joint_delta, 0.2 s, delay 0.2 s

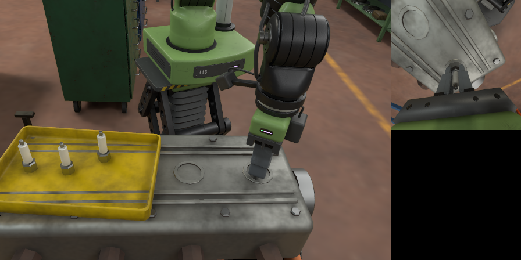R joints 16 56 10 59 19 64 -66, 538 -125 20, 0 0 -100, -63 78 0, 18. Torso joints 331. Camera 818 -421 398, -67 39 -63, 45 89 7

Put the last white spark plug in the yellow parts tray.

R474489378518277500134482
